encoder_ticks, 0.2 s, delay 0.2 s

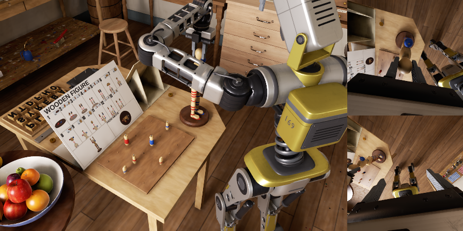R joints 151 18 -121 80 -34 98 -131, 391 -94 546, 0 0 -100, 0 -100 0, 110. L joints 105 47 -87 104 -77 100 11, 424 193 358, 1 -1 -100, -73 -68 0, 32. Torso joints 457. Base. Camera -551 577 983, 70 -20 -68, -27 -96 0
3770,2256,670,2955,1663,3161,554,110,3242,2580,1058,3230,1175,3190,2178,32,457,0,0,2048

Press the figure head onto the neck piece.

3771,2255,670,2954,1663,3162,554,110,3244,2577,1059,3225,1180,3197,2177,0,457,0,0,2048
